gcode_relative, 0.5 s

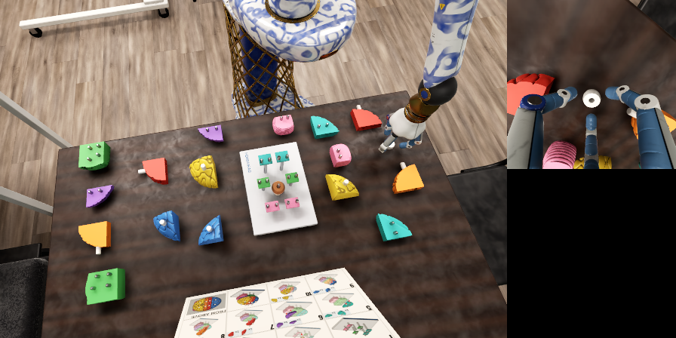R 512 117 771, 0 0 -100, 96 -27 0, 50, tips 0 -33 146, 28 16 146, -29 16 147. Base. Camera 718 -415 1566, -36 14 -92, 43 90 -3

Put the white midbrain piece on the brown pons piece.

G91 G1 X0.3 Y0.0 Z-7.2 A0.0 B0.0 C0.0 S44.6
M100 (thumb) 0.0 5.4 0.0
M100 (index) -4.1 -2.2 0.1
M100 (middle) 5.2 -3.0 0.1
